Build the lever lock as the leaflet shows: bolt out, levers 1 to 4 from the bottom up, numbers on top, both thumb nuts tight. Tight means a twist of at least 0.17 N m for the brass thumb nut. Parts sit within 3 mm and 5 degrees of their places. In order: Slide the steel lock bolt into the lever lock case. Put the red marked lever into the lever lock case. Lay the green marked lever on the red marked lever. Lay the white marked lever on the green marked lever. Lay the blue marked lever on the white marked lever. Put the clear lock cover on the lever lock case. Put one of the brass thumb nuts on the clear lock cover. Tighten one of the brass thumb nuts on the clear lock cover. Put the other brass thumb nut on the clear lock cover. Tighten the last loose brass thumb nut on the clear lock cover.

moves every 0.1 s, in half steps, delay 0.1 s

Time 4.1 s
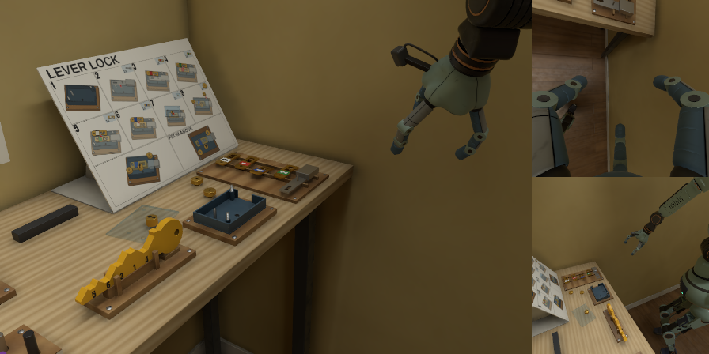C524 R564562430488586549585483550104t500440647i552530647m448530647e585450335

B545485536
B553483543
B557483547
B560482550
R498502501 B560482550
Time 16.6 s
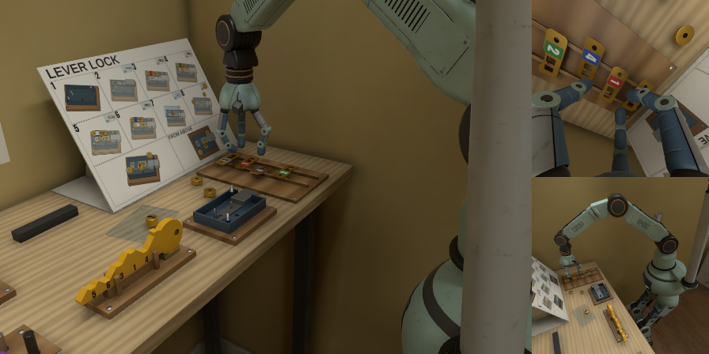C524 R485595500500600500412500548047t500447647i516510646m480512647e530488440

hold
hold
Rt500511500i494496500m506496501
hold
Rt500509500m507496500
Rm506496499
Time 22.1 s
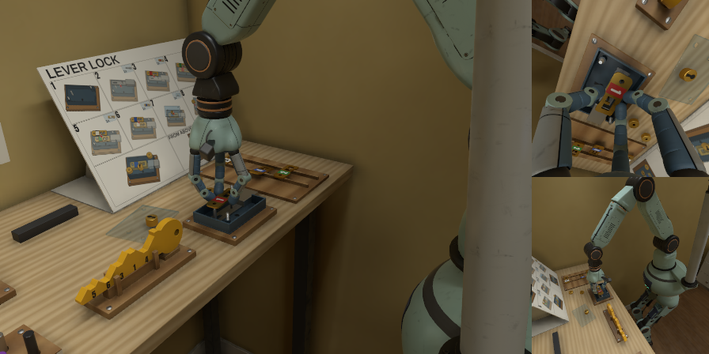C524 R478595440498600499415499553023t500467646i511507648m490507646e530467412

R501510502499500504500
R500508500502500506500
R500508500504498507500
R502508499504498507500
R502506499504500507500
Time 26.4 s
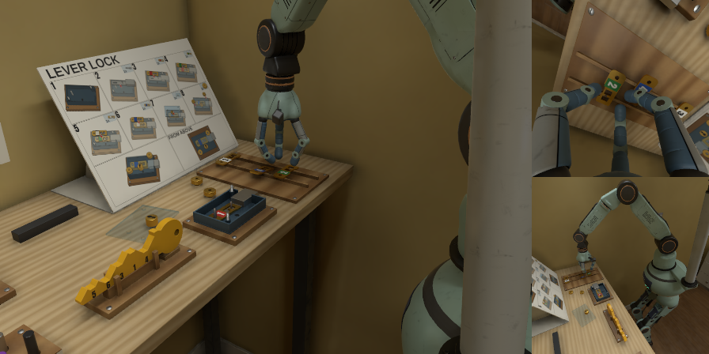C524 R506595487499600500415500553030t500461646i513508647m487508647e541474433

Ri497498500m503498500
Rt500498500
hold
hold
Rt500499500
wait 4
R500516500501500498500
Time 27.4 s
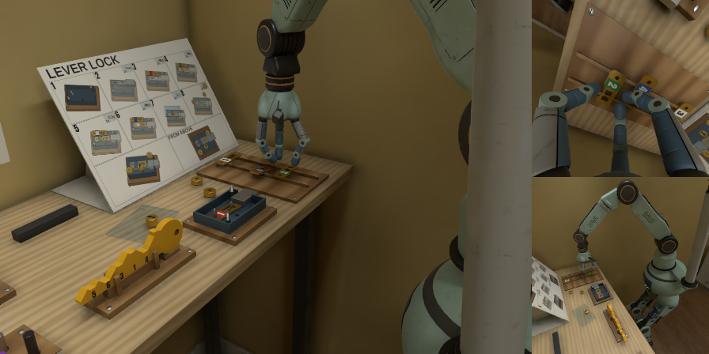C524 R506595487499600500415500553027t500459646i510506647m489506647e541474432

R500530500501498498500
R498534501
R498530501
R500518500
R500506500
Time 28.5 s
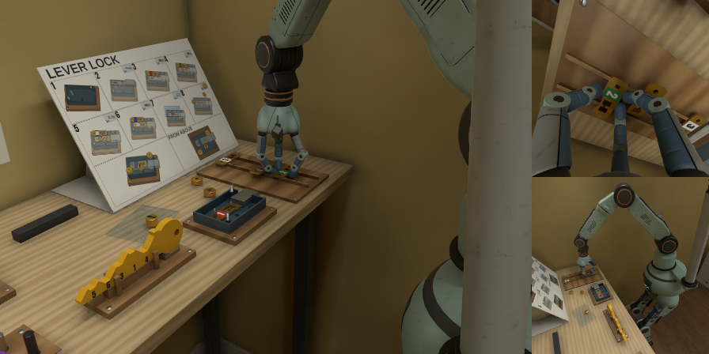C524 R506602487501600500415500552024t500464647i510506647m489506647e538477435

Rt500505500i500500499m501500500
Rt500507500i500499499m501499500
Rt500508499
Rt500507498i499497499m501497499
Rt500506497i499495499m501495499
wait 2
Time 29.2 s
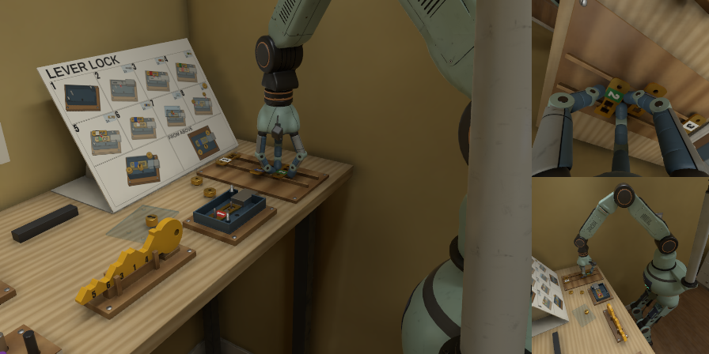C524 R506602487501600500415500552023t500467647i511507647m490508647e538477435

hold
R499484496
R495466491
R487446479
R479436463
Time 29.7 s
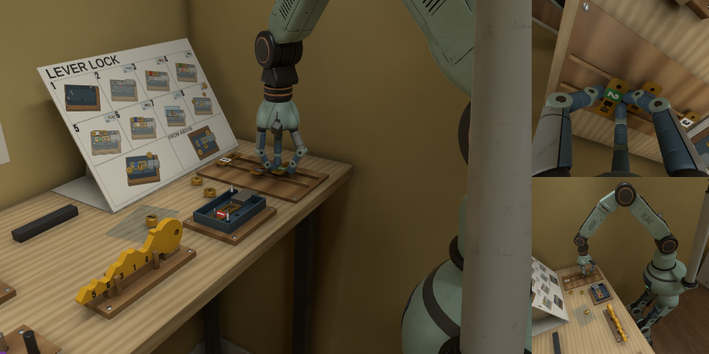C524 R506599486500600500415500552023t500467646i510507647m490507647e539475433

R464448442
R454470422
R450486415
R447496413
R447500411
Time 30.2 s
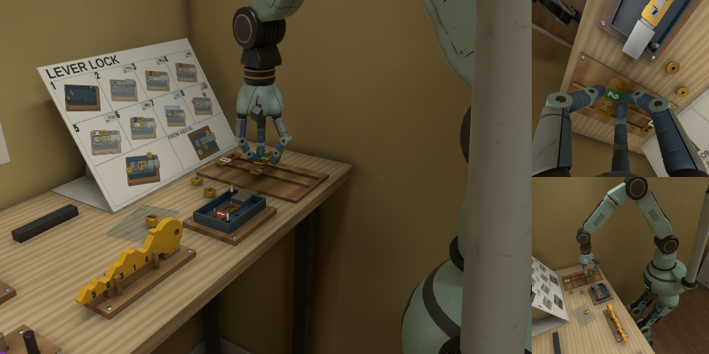C524 R496588469501600501415500552023t500467646i510507647m490507647e539467421

R447500411
R449502413
R451508418
R462520436498500501500
R475528457
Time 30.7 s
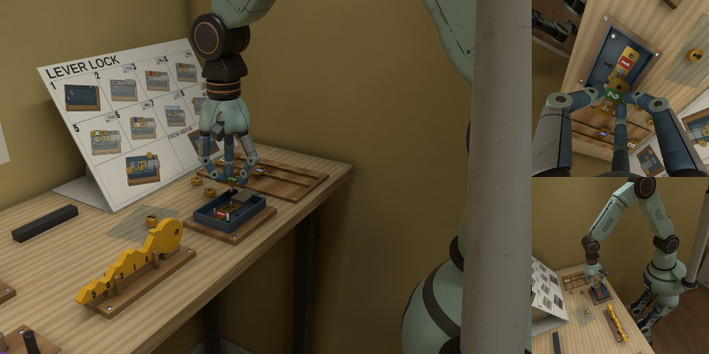C524 R481588445501600501415500552023t500467646i510507647m490507647e534465411

R487526479
R496518493
R500508500
hold
hold
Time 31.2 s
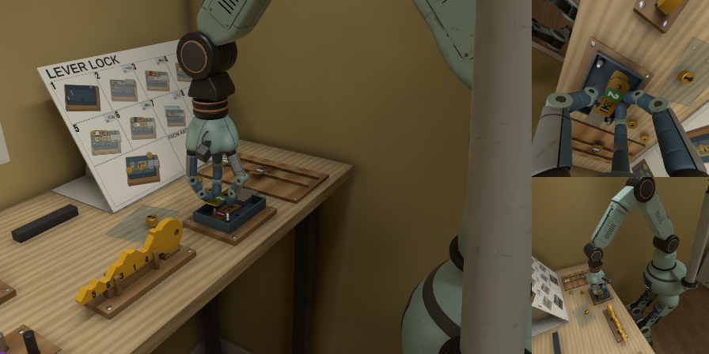C524 R478594439501600500415500552023t500467646i510507647m490507647e529468411

hold
hold
R500506500504502501500
R500512500507502502500
R500514500507500502500
R500510500
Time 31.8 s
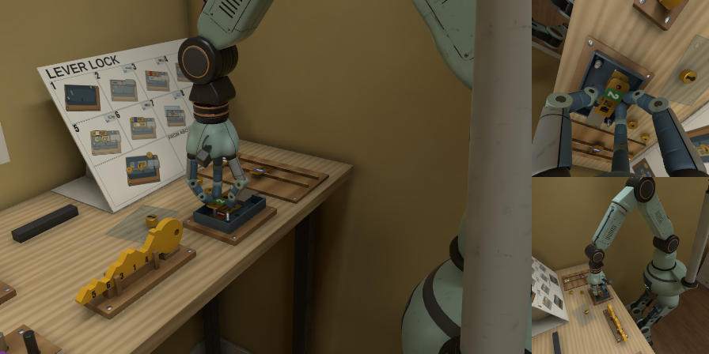C524 R478596439500600504415498553023t500467646i510507647m490507647e529468411

R500508500503500503500
R499506498502500506500
R501506498502498508500
R502508499504498507500
R500508500
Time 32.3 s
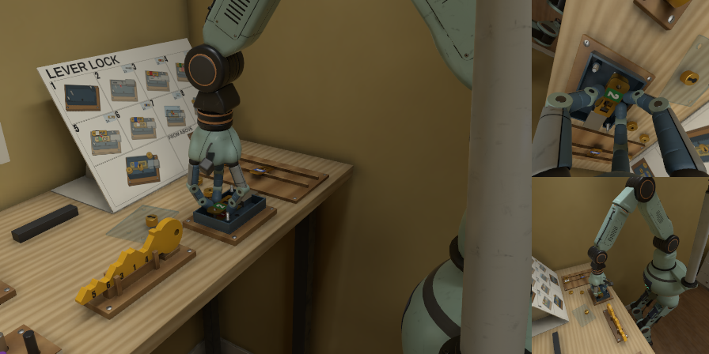C524 R477598439495600506415492552023t500467646i510507647m490507647e529468411

R500508500503500503500
hold
hold
hold
Rt500491500i502501500m498501500
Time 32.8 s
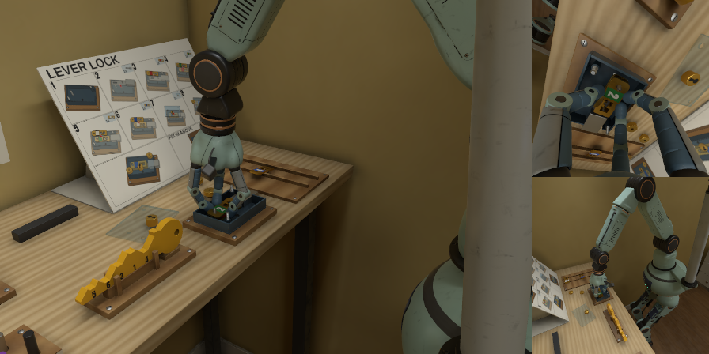C524 R477599439493599508415490552023t500466646i511506647m490507647e529468410

Rt500485499i504502500m496502500
Rt500485499i505503500m495503500
Rt500494499m498502500
Rt500503501i503503501m500501501
Rt500507501i501503502m502501502
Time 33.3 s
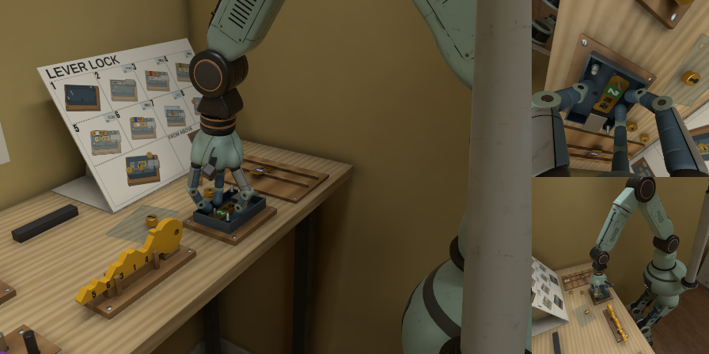C524 R478599439493599508415490552037t500452645i514508646m487508647e529468410

Ri499502502m503500501
Ri496501501m504500501
Ri494501501m504500500
Rt500501500i494501500m502500499
Ri495501499m500501498
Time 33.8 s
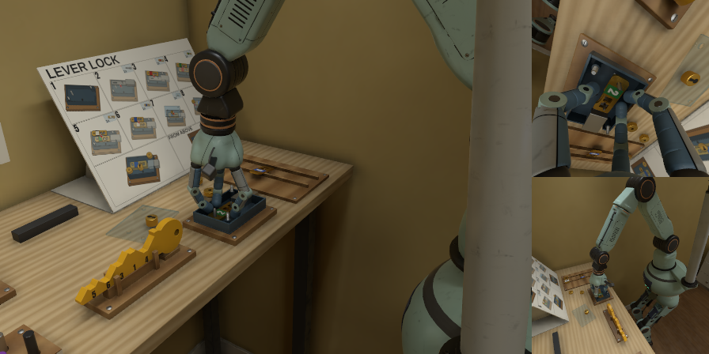C524 R478599439493599508415490552028t500458646i511507648m491507648e529468410

Ri499501498m496502499
R501498502i504502499m497500500
R499484504i507502500m497500501
R500466513i506501501m497500501
R498452536498500499500i503500501m499500500
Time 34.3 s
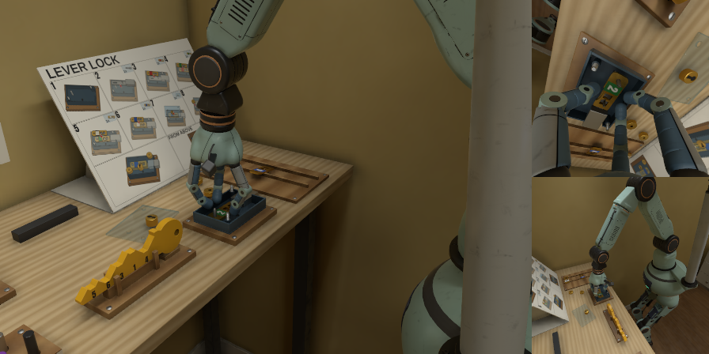C524 R477597440493599508415490552030t500459646i512508646m488507647e530467410

R496450564
R495466589497500497500m500500499
R495484604497500497500
R494496608497500497500m499500500
R494498608497500497500
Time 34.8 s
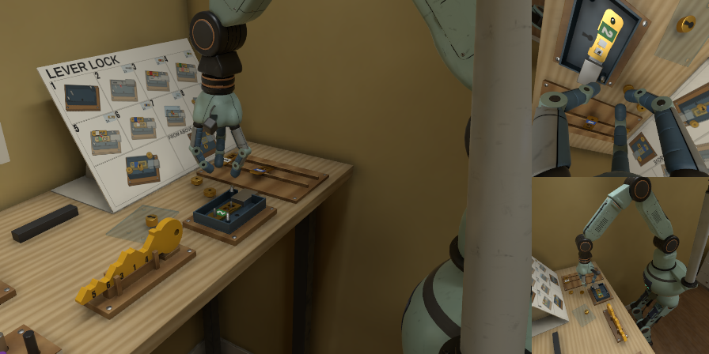C524 R476588462495600505415493552031t500459646i514508647m488507647e532468416

R494500608497502497500
R494500608497502497500
R494502608497502497500
R494504606497500497500
R494514600499500496500
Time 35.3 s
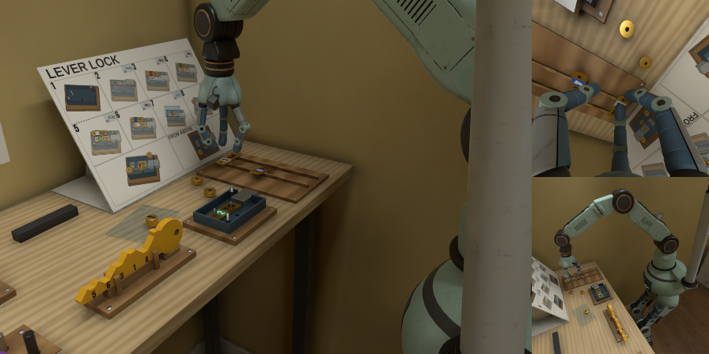C524 R475588491499600500416499554032t500459646i514508647m487507647e528482432

R496526587
R497532555
R499530523
R497518505
R498506501
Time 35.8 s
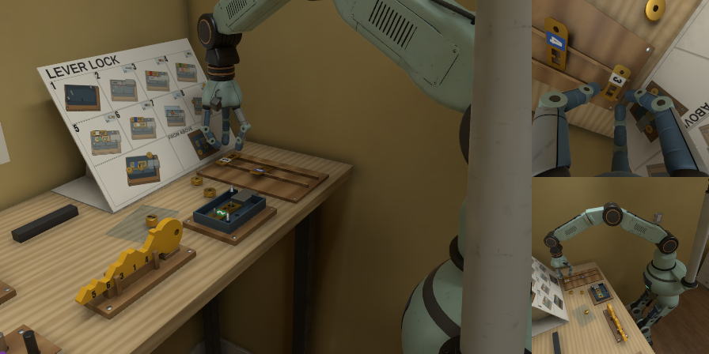C524 R475595507500600500416500554032t500459646i514508647m487507647e525499444

R500500500500500500500
R500500500
hold
Ri496498500m503499500
hold
hold
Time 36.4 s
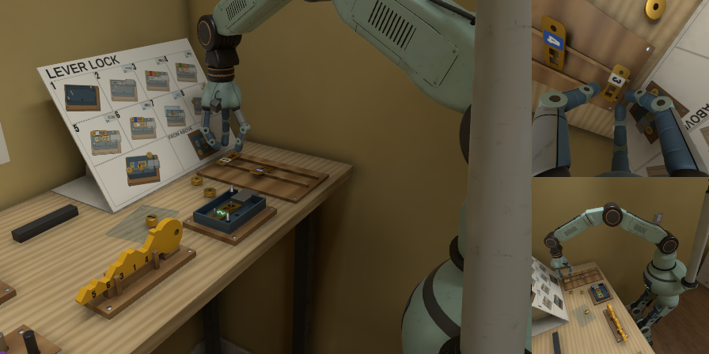C524 R474595507500600500416500554031t500459646i513508647m487507647e524499444

hold
hold
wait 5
R498516501500498500500
R498530501
R498536501500498500500
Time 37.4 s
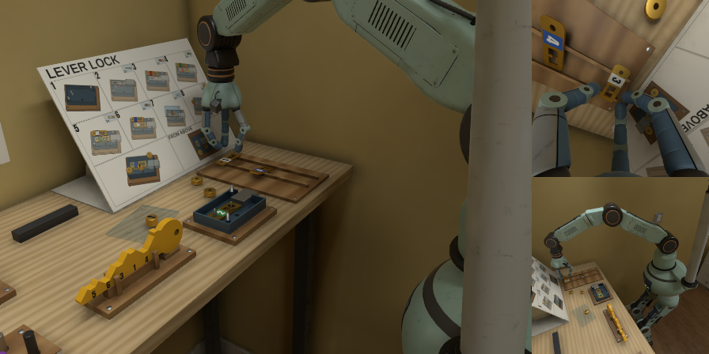C524 R474596507500600500415500553027t500459646i510506647m490506647e524500445

R498530501
R500518500
R500506500
hold
hold
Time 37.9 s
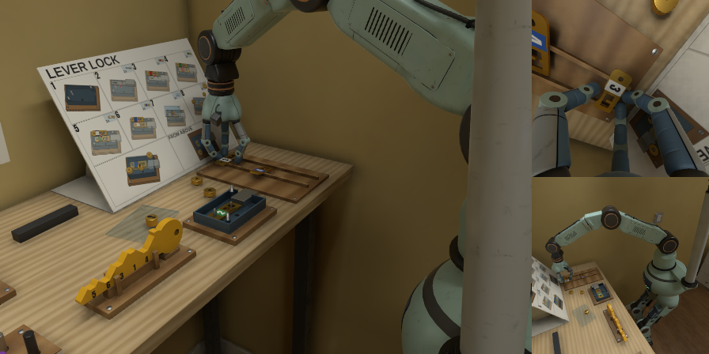C524 R474603507500600500415500552027t500459646i510506647m490506647e523503446

Rt500507500
hold
hold
Rt500504500
Rt500505500i500499499m500498500
Rt500506499i501499498m500498499
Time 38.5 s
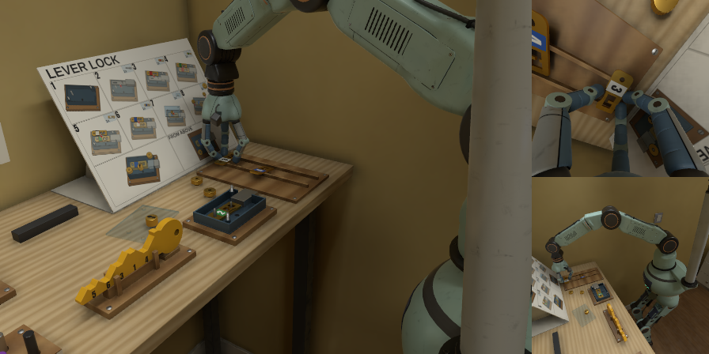C524 R474603507500600500415500552023t500465647i510507647m490507647e523503446

Rt500507499i501498498m500497499
Rt500507498i501497498m500496498
Ri500496499m500495498
Rt500506497i500495500m500494498
hold
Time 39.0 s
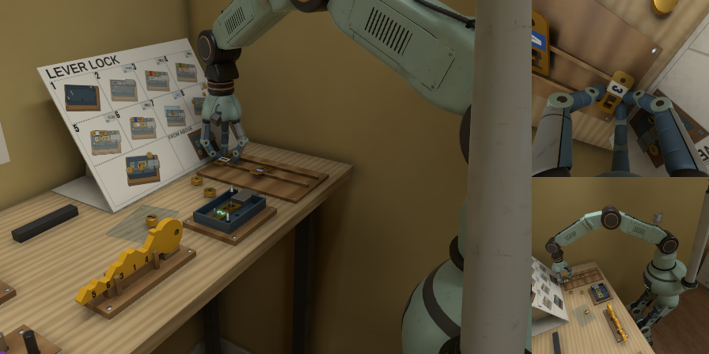C524 R474603507500600500415500552023t500467647i511507646m490507646e523503446

hold
R501484498
R502468491
R503448474
R502438456
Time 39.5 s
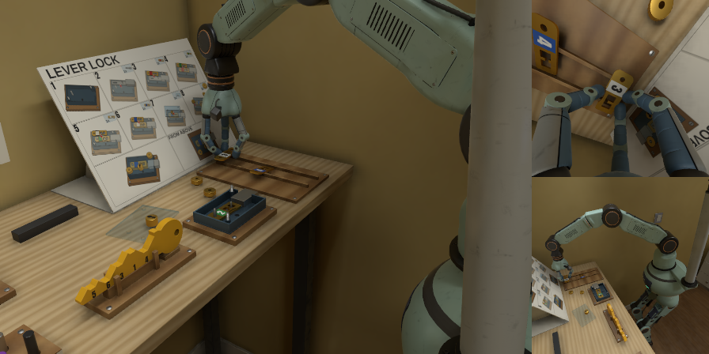C524 R474598506500600500415500552023t500466646i511506646m490506646e524500445

R505448432
R508466414
R507482404
R507494402
R508500400
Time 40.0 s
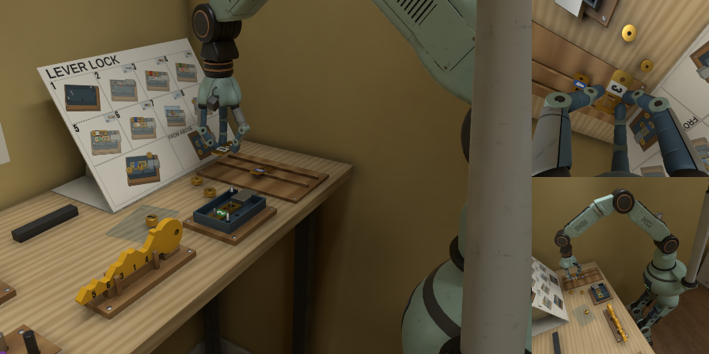C524 R476588484500600501415500552023t500466646i511506646m490506646e528482432

R508500400
R508500400
R508500400
R507502402
R506508408
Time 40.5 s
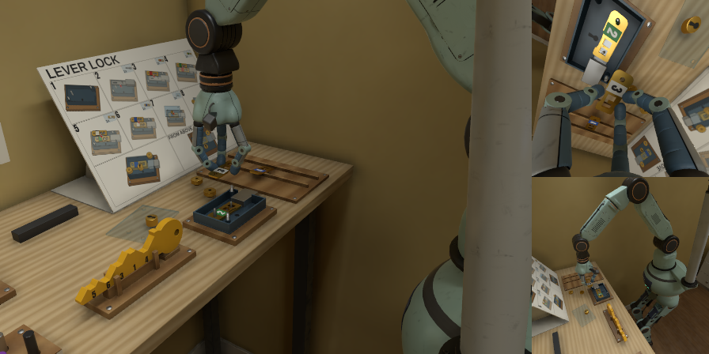C524 R478588456500600501415499552023t500466646i511506646m490506646e531470418

R506520427
R504528451
R501524477
R500516494
R500508500
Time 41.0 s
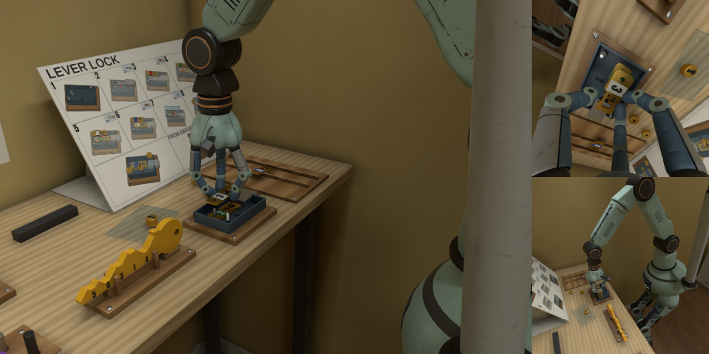C524 R479593442500600500415500552023t500466646i511506646m490506646e531467412

hold
hold
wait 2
R500508500494500502500
R500516500491502505500
R501514502493502504500
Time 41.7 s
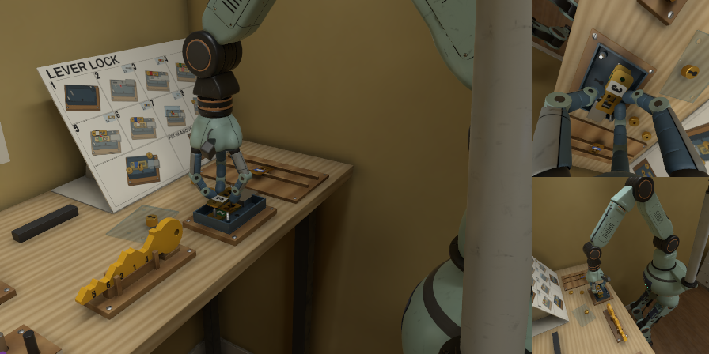C524 R479595442500600498415500552023t500466646i511506646m490506646e530468413

R500508500499500502500
R500506500501498504500
R500506500501498504500
R500506500504500505500
R502506499504500505500
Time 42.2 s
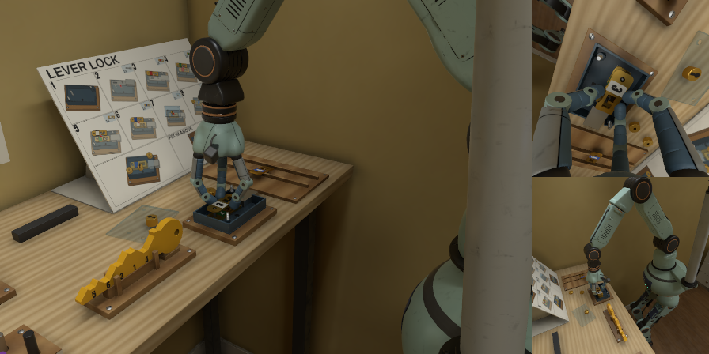C524 R479597442496600496415498552023t500466646i511506646m490506646e530469414

R500506500503498503500
R500506500
hold
hold
hold
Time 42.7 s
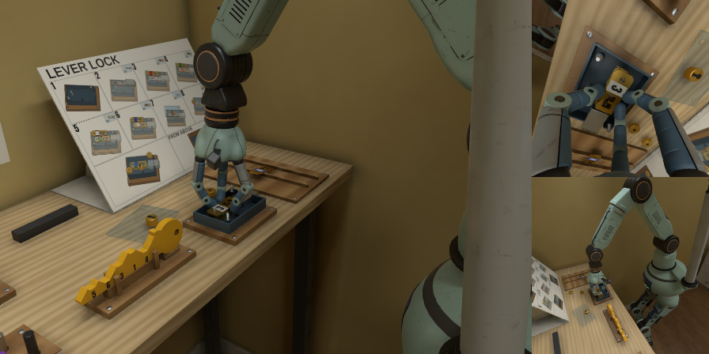C524 R479599442493600498414495551023t500466646i511506646m490505646e530469414

Rt500492500i502501500m495503500
Rt500488500i504502500m494504499
Rt500484499i505503500m494504499
Rt500495500i502501500m493505500
Rt500504500i499500500m494505502
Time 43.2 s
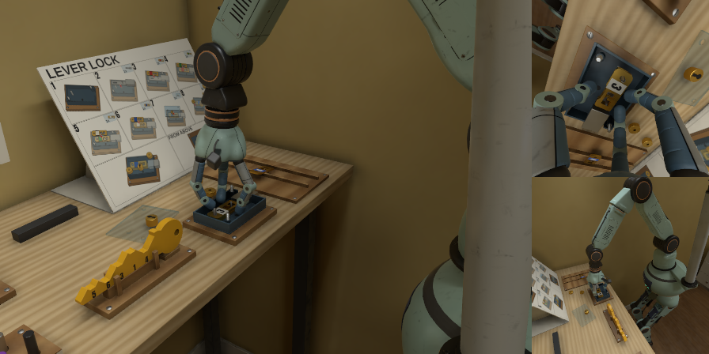C524 R479599442493600498414495551037t500452646i514507646m485507644e530469414

Rt500508500i498499500m497504503
Rt500506500m504501502
Rm508499500
Rm508500500
Rm508500500
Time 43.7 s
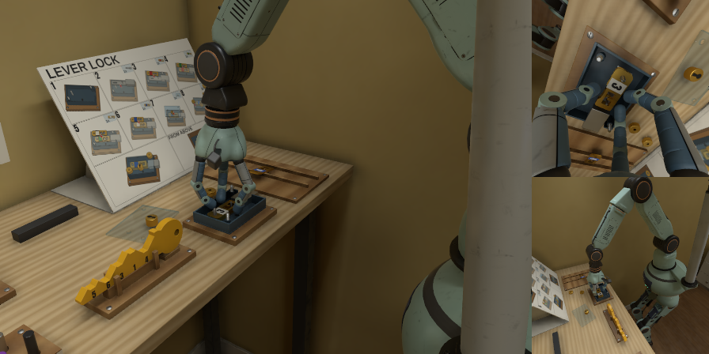C524 R479599442493600498414495551029t500460646i512507646m488507645e530469414

Rm503501501
Rm497502502
R500498500m491502502
R501486502m489501501
R502472508m490499500
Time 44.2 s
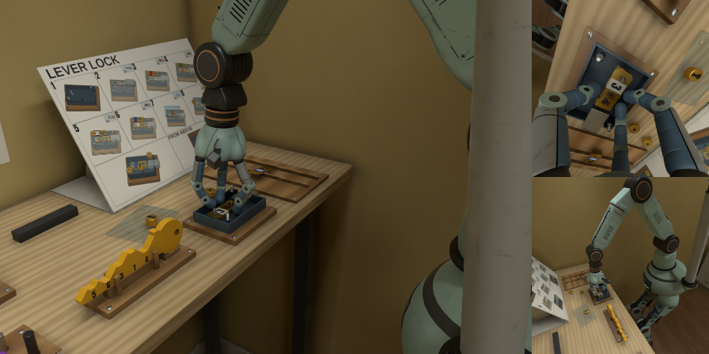C524 R479598442493600498414495551029t500460646i512507646m488507646e530469414

R507456525m496500500
R515450544t500499500i501501500m502501500
R521462565501498498500t500499501m504501501
R529482583501498496500m504501500
R531494591500498494500
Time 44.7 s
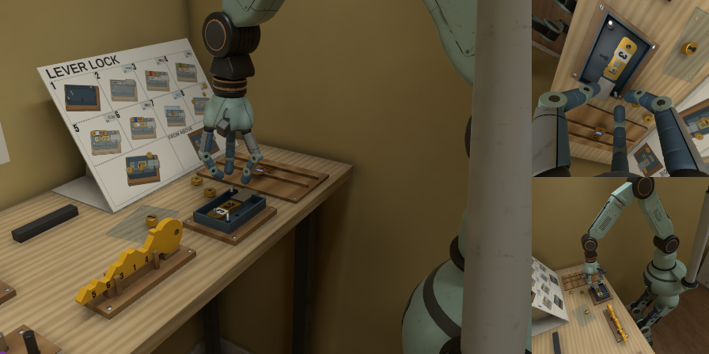C524 R483588453494600499414496551033t500459646i513507646m485508647e536465414

R531500591502498493500
R528502590503498495500
R530504589503498495500
R528516579503498497500
R521528565501498498500
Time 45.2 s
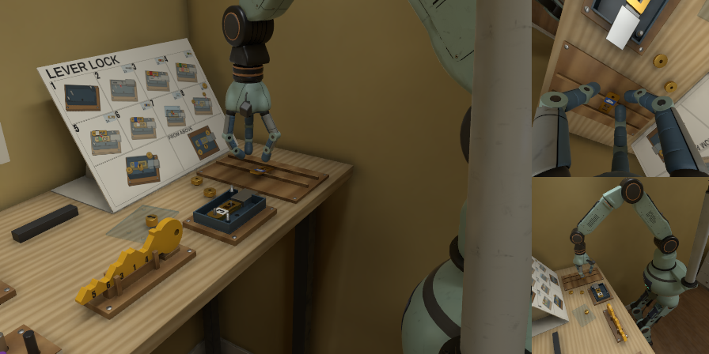C524 R491588478499600499413500549032t500459647i513508646m486508646e536471425

R511532536
R504528513502500499500
R501516502
hold
R500500500
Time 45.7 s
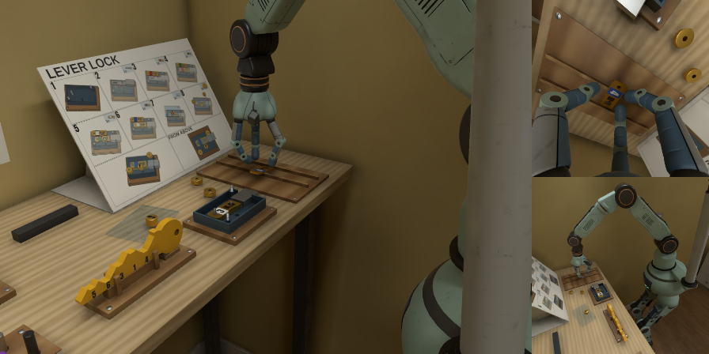C524 R494595485500600500412500548032t500459647i513508646m486508646e535477432

hold
Ri497498500m504498500
hold
hold
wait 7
R500502494505500494500
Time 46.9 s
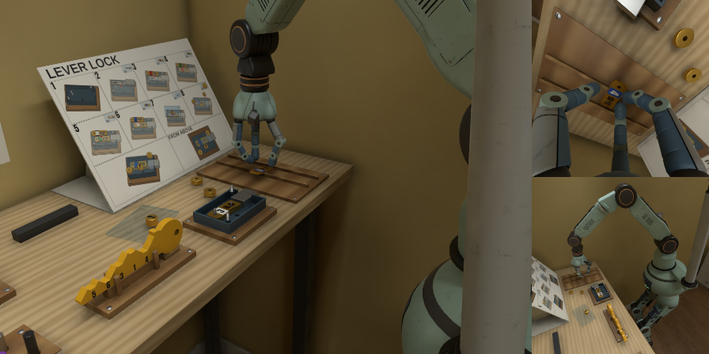C524 R494595485500600500412500548027t500459647i510506646m490506646e535477432

R499504488511500486500
R497506482515500479500
R497506482517502474500
R499506482521502471500
R497508482521502473500
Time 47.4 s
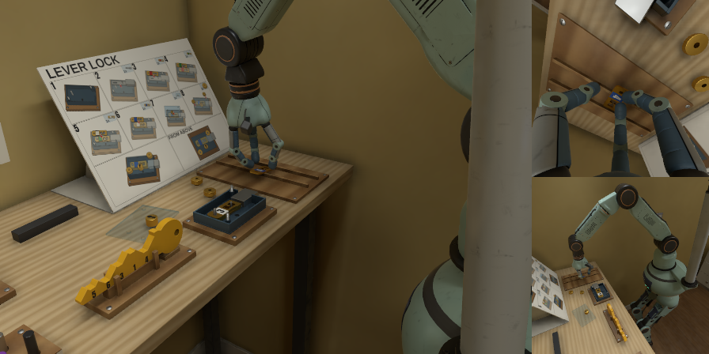C524 R494596482514598510413508549027t500459647i510506646m490506646e530477429

R497512484517502478500
R499514488512500484500
R500518494
R501520498501500498500
R504514505
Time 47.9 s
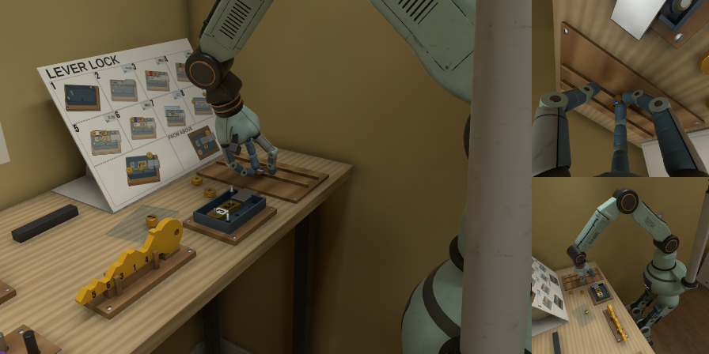C524 R494599479531592523415516551027t500459647i510506646m490506646e523481426

R505508509
R506504513
R506498513
R502490508m499500501
R501482504499500502500i500500501
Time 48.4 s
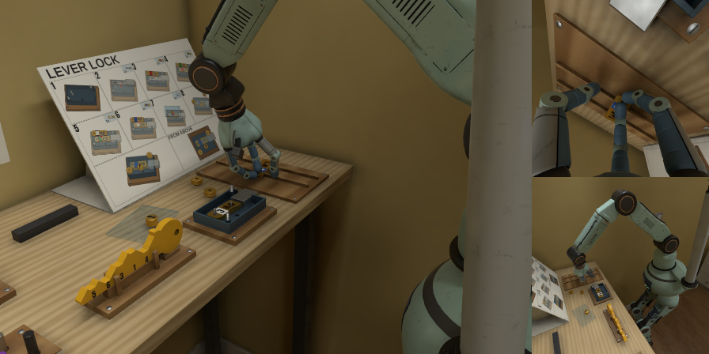C524 R495601481531592523416516551027t500459647i510506646m490506646e523482427

R502482514493500510500
R502486527485500519500
R503490532482500524500
R503494532482500524500
R503496530482500524500
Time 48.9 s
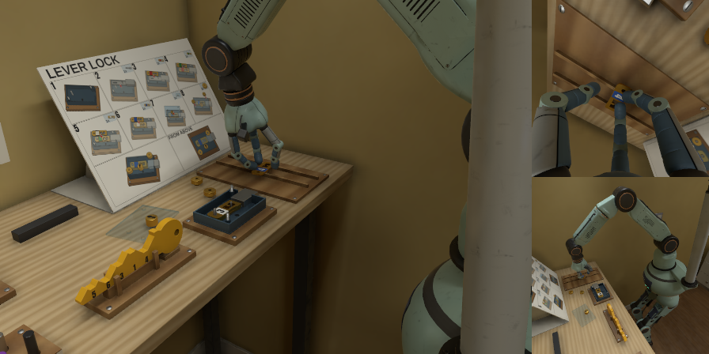C524 R495597486520597514414510550028t500459647i510506647m489506647e529480430

R503496530484500523500
R502496529487500520500
R500498523491500513500
R500500513496500507500
R501500504499500502500
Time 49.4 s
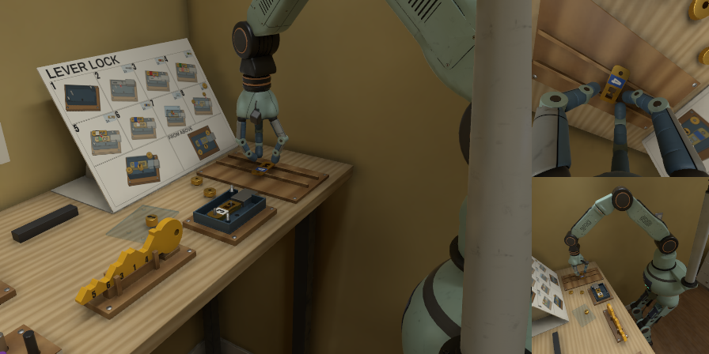C524 R495596493501600501413501550027t500459647i510506647m489506647e534481437

hold
hold
hold
R498512499500492500500
R498524499500486500500
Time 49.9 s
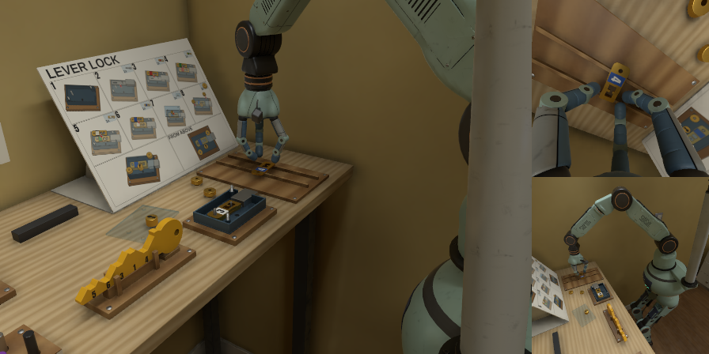C524 R495597494500600500413500549027t500459647i510506647m489506647e535481437

R500528500500488500500
R500526500
R500514500
R500504500
hold
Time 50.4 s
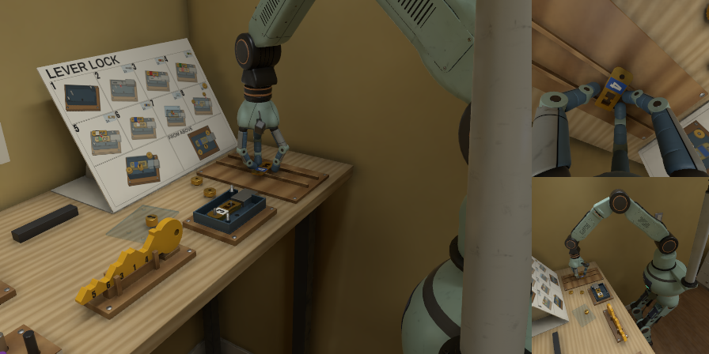C524 R495602494500600500410500543027t500459647i510506647m489506647e533484439

hold
Rt500507500
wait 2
Rt500504499i500500499m501500499
Rt500505499m501499499
Rt500507498m501498498
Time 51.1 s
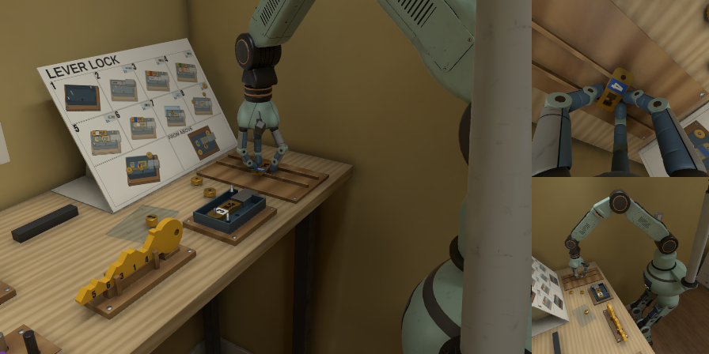C524 R495602494500600500410500543024t500464647i510506647m489507647e533484439

Rt500508498
Ri499498499m501497498
Ri499496499m501495499
hold
hold
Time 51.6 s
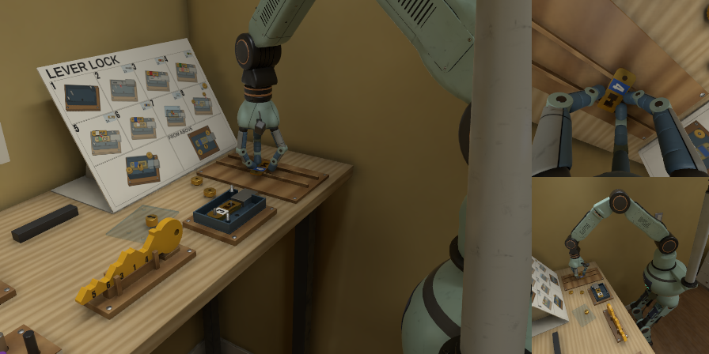C524 R495602494500600500410500543023t500467646i510507646m490507646e533484439

R499484496
R497468490
R493448477
R488438460500502500500
R481446437500504500500
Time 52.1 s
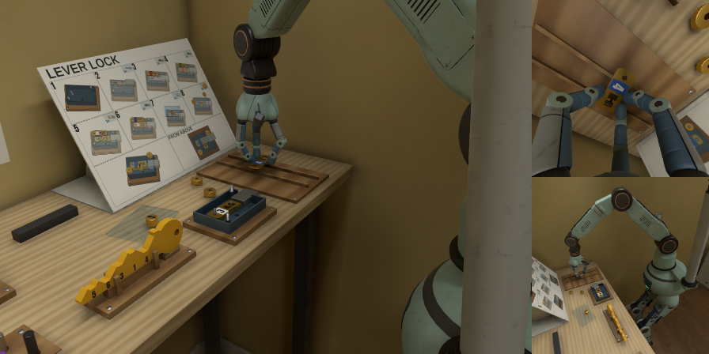C524 R494596491500600500410500543023t500467646i510507647m490507647e535480436

R475466416499506498500
R473486408498506499500
R470496407498506501500
R470500405498506501500
R472500404498506501500
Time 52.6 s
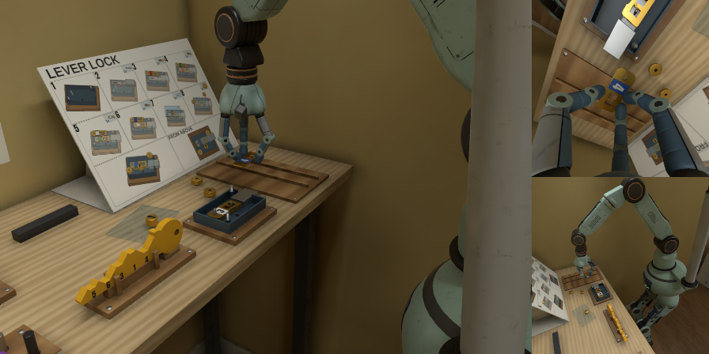C524 R487588469500600500412500547022t500467646i510507647m490507647e535470422

R472502406500506500500
R474508410500506500500
R480520431
R486530454
R493526477
